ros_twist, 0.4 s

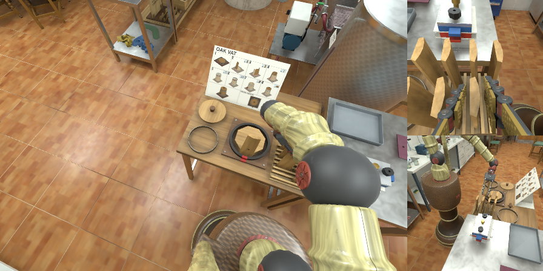R 504 23 984, 6 -70 -71, -98 -19 10, 31. Base. Camera 29 227 1759, 37 23 -90, 53 -85 0

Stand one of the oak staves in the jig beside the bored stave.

twist: {linear: {x: -0.002, y: 0.000, z: -0.018}, angular: {x: 0.00, y: 0.00, z: 0.00}}
gripper: {position: 0.031}
cmd_vel: {linear: {x: 0.000, y: 0.000}, angular: {z: 0.000}}
